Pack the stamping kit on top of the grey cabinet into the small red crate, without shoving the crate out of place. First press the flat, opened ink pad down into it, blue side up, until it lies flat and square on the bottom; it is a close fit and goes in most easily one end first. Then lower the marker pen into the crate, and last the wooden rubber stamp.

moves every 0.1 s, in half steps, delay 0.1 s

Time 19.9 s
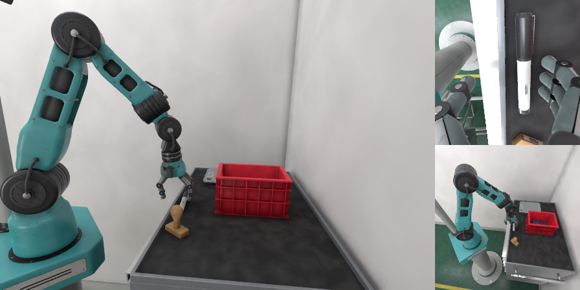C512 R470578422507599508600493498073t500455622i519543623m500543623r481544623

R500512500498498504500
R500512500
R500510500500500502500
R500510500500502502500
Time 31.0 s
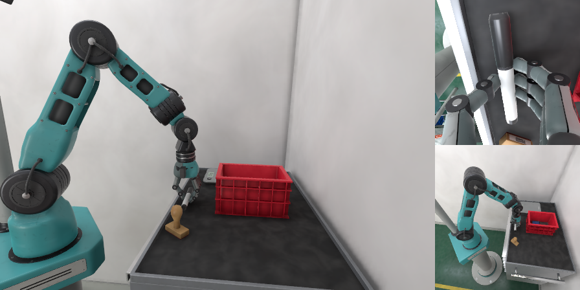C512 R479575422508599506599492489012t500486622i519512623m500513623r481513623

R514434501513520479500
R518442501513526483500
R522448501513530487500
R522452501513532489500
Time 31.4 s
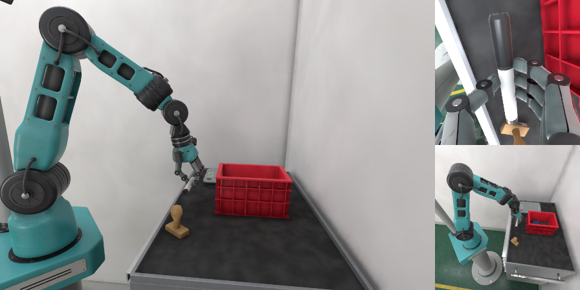C512 R483561422524596512594481470012t500486622i519512623m500513623r481513623

R522452503512532491500
R524454503512532491500
R528458503514532493500
R532462503514530493500
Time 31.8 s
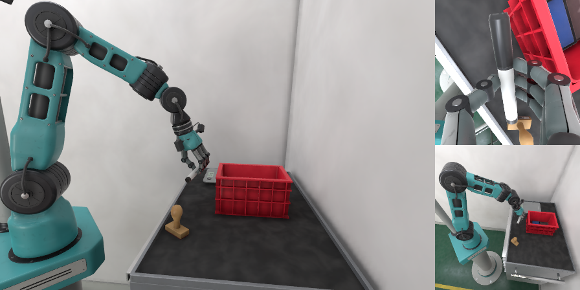C512 R490550422534593515580479444012t500486622i519512623m500513623r481513623

R534466502514530495500
R536470504516532497500
R540476504518532501500
R542480504520530503500
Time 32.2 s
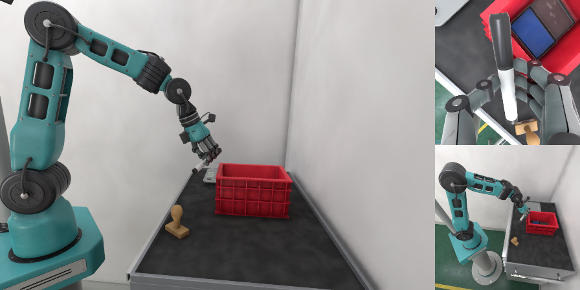C512 R498544423540590518564487424012t500486622i519512623m500513623r481513623

R544484504520528503500
R544488504520528503500
R546492504520528505500
R548492504520528505500
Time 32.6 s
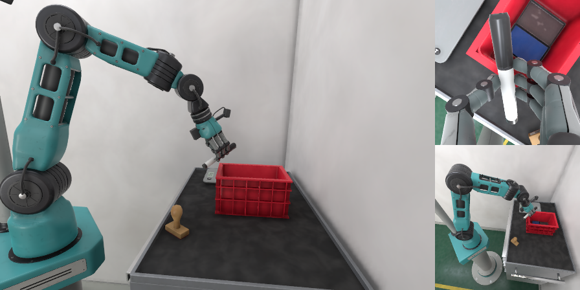C512 R506541424541588522549499413012t500486622i519512623m500513623r481513623

R550494504522528507500
R550496504522528507500
R550498504522526507500
R550498504522526507500
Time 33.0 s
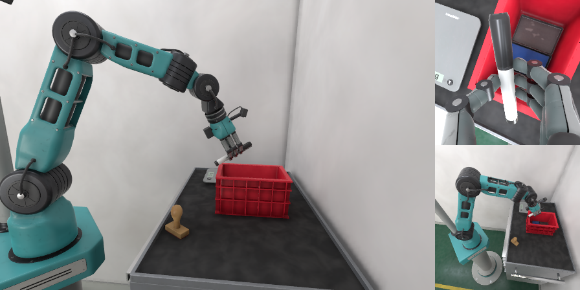C512 R517540425542587528529516406012t500486622i519512623m500513623r481513623

R552502502522526509500
R550502504522524509500
R542502504520520507500
R528502503514514505500
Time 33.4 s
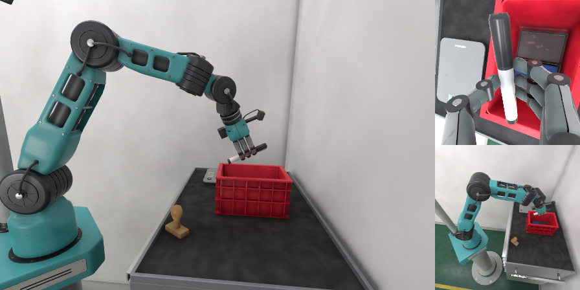C512 R529541425542584534509533406012t500486622i519512623m500513623r481513623

R516502501508508502500
hold
hold
R500502500
R500518500498502506500
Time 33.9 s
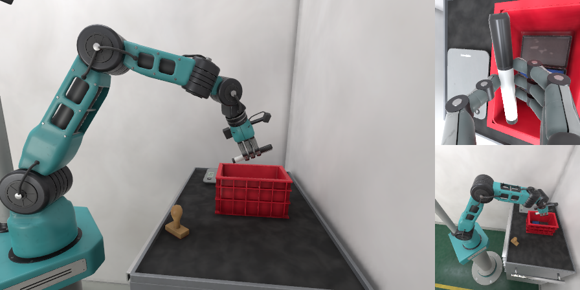C512 R530541425542584535507536407012t500486622i519512623m500513623r481513623

R500538500497504512500
R502550498499506516500
R500552498497506518500
R498554498497504520500
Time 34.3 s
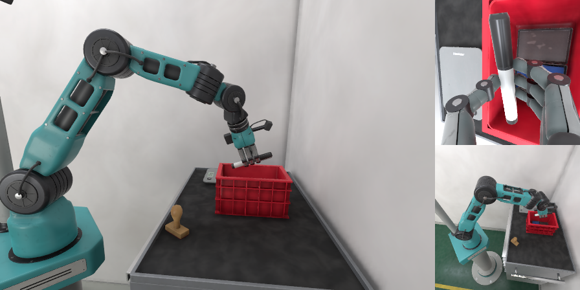C512 R530549425535588533500535406012t500486622i519512623m500513623r481513623

R498554500497502518500
R498554498495502518500
R496554498495502518500
R494552498495502520500
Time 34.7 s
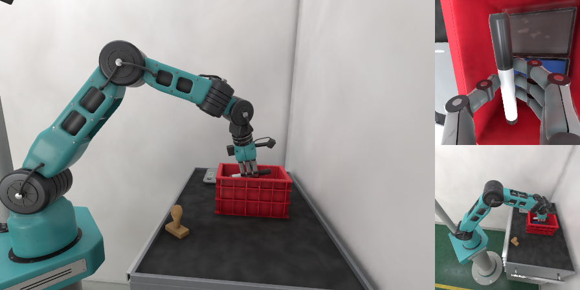C512 R529563425522593529493531405012t500486622i519512623m500513623r481513623

R494550500495500520500
R494546500495500518500
R496542498497500516500
R498532500497500512500
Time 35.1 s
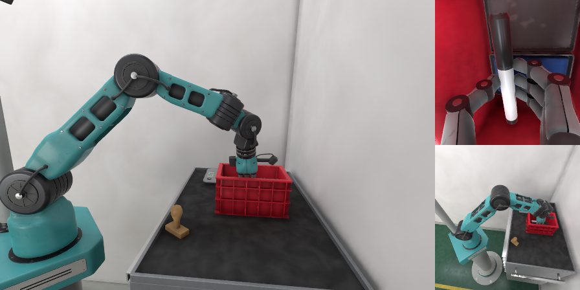C512 R528573424509596527489527405012t500486622i519512623m500513623r481513623

R500524500
R500512500500500502500
hold
hold
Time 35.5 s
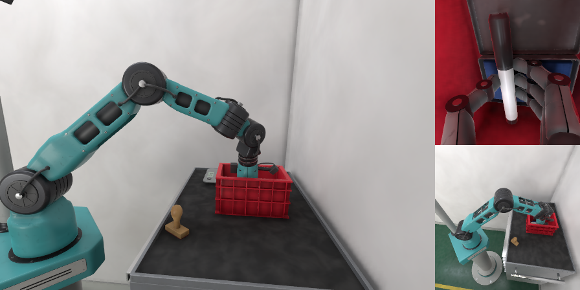C512 R528576424506596526488526404012t500486622i519512622m500512623r481513623

Rt500510496i500495498m500495498r500495498
Rt500503499i500498500m500498500r500498500
Rt500499500i500501500m500501500r500501500
hold
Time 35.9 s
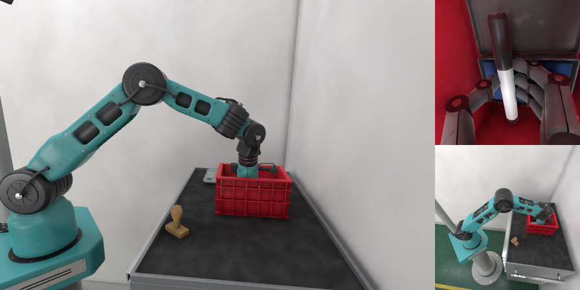C512 R528576424506596526488527404015t500484622i519512622m500513623r481514623

Ri500502500m500501500r500501500
Rt500500499m500501500r500501500
Rt500497499i500504500m500503500r500504500
Rt500495500i500508501m500505500r500507500
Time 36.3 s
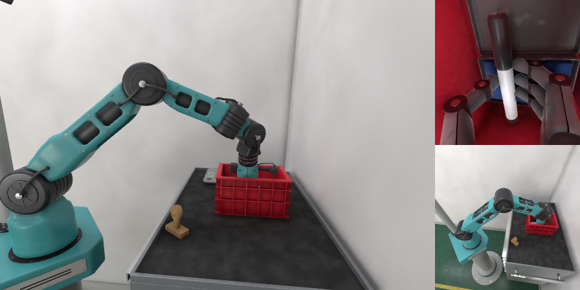C512 R528576424506596526488527404018t500482621i519514622m500515623r481516623

Rt500495500i500509501m500505500r500508500
Rt500497500i500509501r500508500
R500498500500500498500i500509501r500506501
R502476500502500490500i500508501r500505501
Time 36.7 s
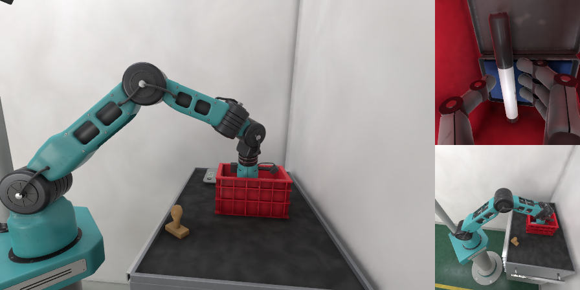C512 R528576424506596526488527404025t500479622i519519622m500519623r481522622

R504448502505500482500i500507501
R506424502505500474500i500499500m500501500r500498500
R506412502507498468500i500496500r500496500
R500404498506494466500
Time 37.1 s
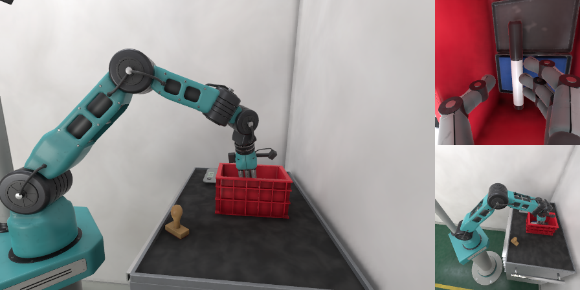C512 R529561425524592530494532405026t500479621i519523623m500520623r481522623

R490406490501492470500
R465436474491484478500
R442470457481478485500
R428488449476474489500
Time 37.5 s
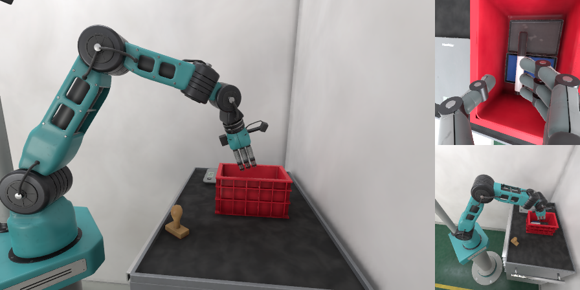C512 R520546418537589527513523404027t500479621i519520623m500520623r481520623

R426494449474474491500
R426496449474474493500
R426496449474474495500
R426498449474474493500
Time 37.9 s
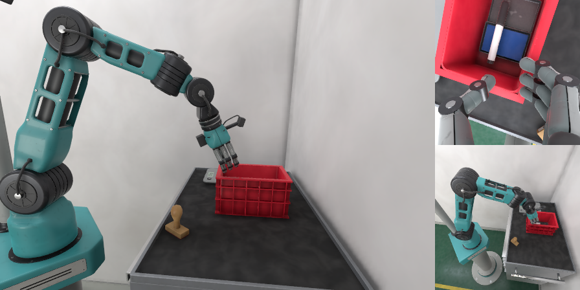C512 R506546408537591518531506405027t500479621i519520623m500520623r481520623

R426498449474474493500
R426498449474474493500
R426500451474474493500
R426502451474474495500
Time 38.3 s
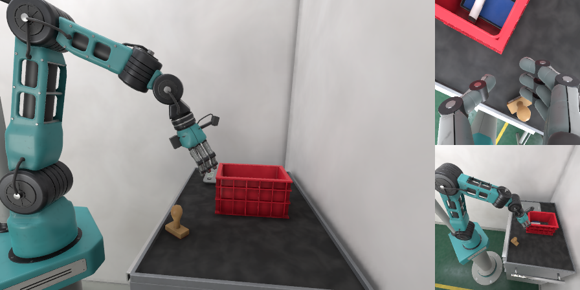C512 R489545397540591508549486414027t500479621i519520623m500520623r481520623

R428506449474474495500
R430512451474472495500
R434516455474474495500
R446520461478478497500
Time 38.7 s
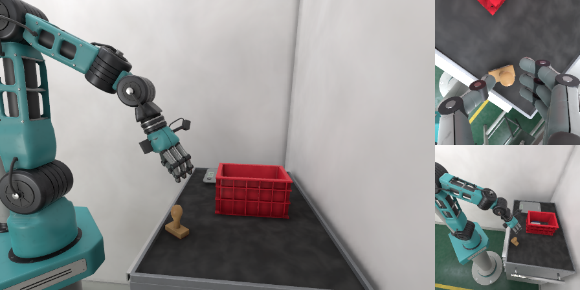C512 R474548386543590499564469430027t500479621i519520623m500520623r481520623

R459522472484484499500
R479514485490492500500
hold
R500500500
